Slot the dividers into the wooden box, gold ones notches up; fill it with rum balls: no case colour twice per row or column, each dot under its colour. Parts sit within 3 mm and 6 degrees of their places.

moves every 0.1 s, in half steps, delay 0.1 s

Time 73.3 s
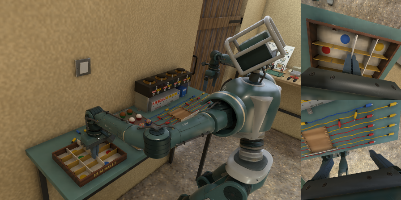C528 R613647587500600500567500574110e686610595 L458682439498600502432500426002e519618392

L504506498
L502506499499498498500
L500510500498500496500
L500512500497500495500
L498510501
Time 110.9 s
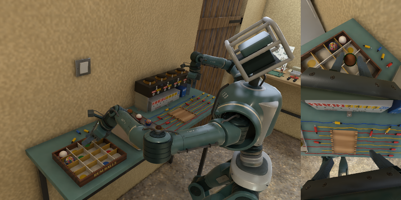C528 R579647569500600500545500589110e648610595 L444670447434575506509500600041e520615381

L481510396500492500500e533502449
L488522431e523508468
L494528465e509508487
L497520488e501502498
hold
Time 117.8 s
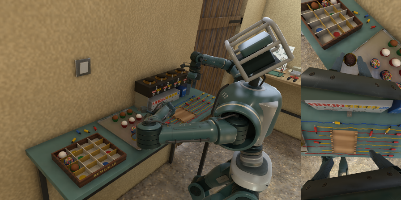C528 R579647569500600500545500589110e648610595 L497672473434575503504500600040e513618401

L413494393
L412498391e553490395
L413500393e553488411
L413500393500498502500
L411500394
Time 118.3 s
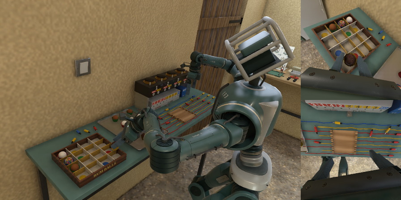C528 R579647569500600500545500589110e648610595 L475670446434575503504500600040e525615372

L413500395
L421504402
L432510415
L454520445
L477530473
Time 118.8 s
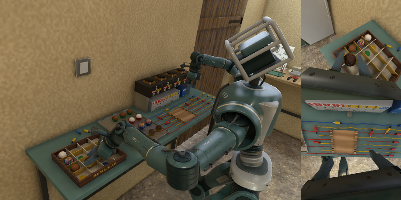C528 R579647569500600500545500589110e648610595 L453671419433575502503500600040e535615360

L492522492
L498508499
hold
hold
hold
L500514498
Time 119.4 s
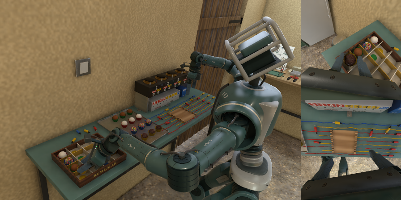C528 R579647569500600500545500589110e648610595 L450675415433574502503500600040e535616360

L500528498
L500534498
L500528498
L500518500
hold
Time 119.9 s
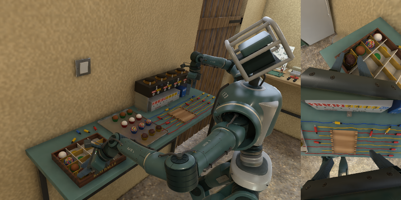C528 R579647569500600500545500589110e648610595 L450681415433574502503500600040e535617360

hold
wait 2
L500500500500500500503
hold
L500490500
L502472500
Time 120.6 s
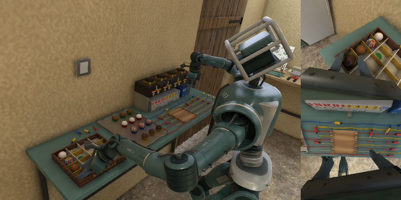C528 R579647569500600500545500589110e648610595 L450682415433574502503500600043e534618361

L514462517
L537462545e495488503
L560474572e487492513
L575488591e474496527
L582500602
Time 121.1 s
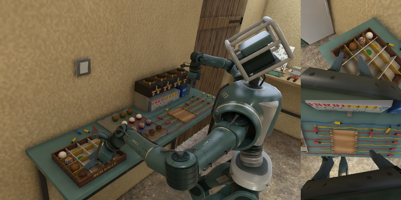C528 R579647569500600500545500589110e648610595 L457674424433574502503500600043e534615361

L584500603
L586502603
L586500603
L584500603e447506597
L584502603e450504609
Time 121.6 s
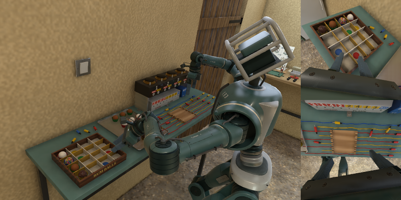C528 R579647569500600500545500589110e648610595 L480674451433574502503500600043e522617376

L584502603
L586502603
L583500597
L575500589
L556508569
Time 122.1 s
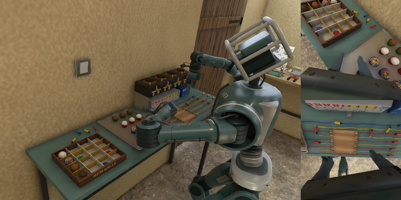C528 R579647569500600500545500589110e648610595 L502674479433574502503500600043e512621408

L533522542
L515522519
L506512507
hold
hold
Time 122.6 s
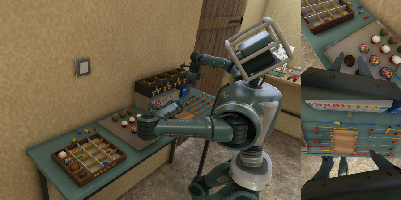C528 R579647569500600500545500589110e648610595 L511677489433574502503500600043e512625423

hold
hold
L500512500500500500507
L498524500
L499530502
L500526502
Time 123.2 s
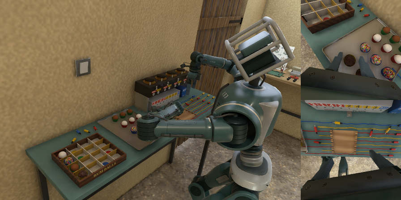C528 R579647569500600500545500589110e648610595 L511680489433574502503500600050e512626423

L500516500
hold
hold
hold
L500500500500500498497
L500500500500500500496
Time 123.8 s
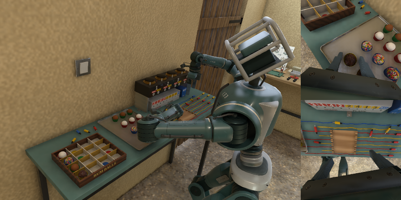C528 R579647569500600500545500589110e648610595 L511683489433574502503500600050e513628423

hold
L502500500500500500497
hold
L500500500500500500497
hold
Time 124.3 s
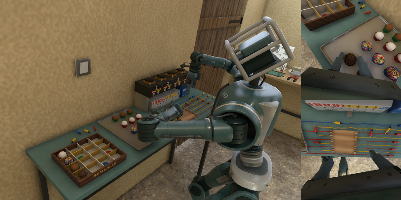C528 R579647569500600500545500589110e648610595 L511683489433574502503500600041e513628423

L500500500500500500497
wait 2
L500490500500500500496
L500474500500500500509
L488454495
L468438487
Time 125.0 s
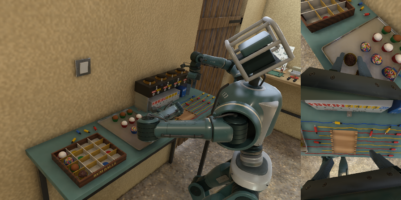C528 R579647569500600500545500589110e648610595 L511680489433574502503500600040e512627423

L440444471
L410466458
L387484449
L380494444
L382498444e511484427
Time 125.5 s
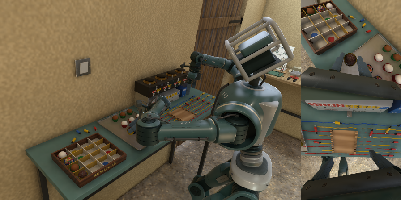C528 R579647569500600500545500589110e648610595 L489670479433575502503500600040e512619407

L382500446
L382500446
L382500446
L382500446
L382500446
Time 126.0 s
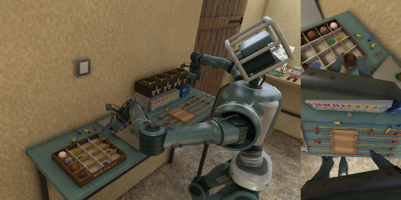C528 R579647569500600500545500589110e648610595 L457670464433575502503500600040e515616393

L391504448
L403510455
L427518468
L459528483500500500500
L485528495e496502511
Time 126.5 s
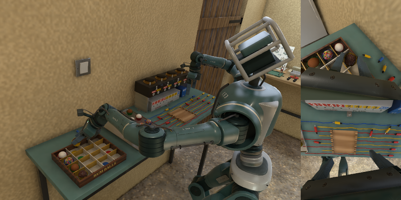C528 R579647569500600500545500589110e648610595 L432672452433574502503500600040e515618393

L496516501e496500509
hold
hold
hold
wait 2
L498514499
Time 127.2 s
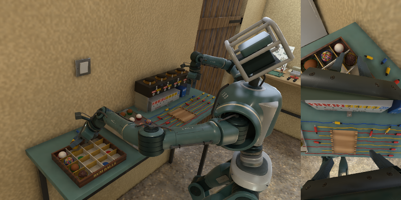C528 R579647569500600500545500589110e648610595 L431675452433574502503500600040e514619394

L495528495
L495534495
L498530499
L500518500
hold
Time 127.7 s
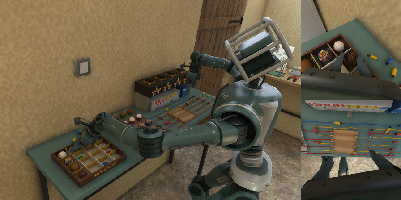C528 R579647569500600500545500589110e648610595 L430682451433574502503500600040e514621395

hold
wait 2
L500500500500500500510
L500500500500500500503
L500490500
L500474500
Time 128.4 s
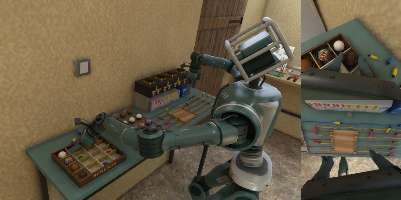C528 R579647569500600500545500589110e648610595 L430682451433574502503500600043e514622395

L509462520502502500500
L528460555500506500500
L544472590500508500500
L554488613500510500500
L558498624500510500500e488496571
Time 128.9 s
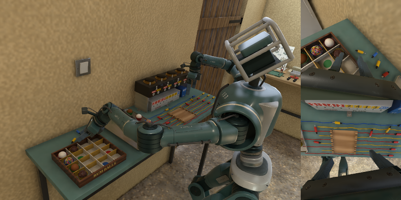C528 R579647569500600500545500589110e648610595 L437674465433574505507500600043e513619398

L559502626500510500500
L559500626500510500500
L560502623500510500500
L561500625500512500500
L561500625500512500500
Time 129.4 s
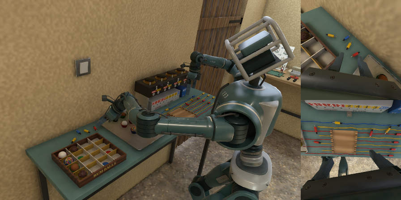C528 R579647569500600500545500589110e648610595 L452674499434574511517500599043e511620420

L559502617500510500500e518500594
L555502608500510500500
L540506583500508500500
L525518552
L509522522
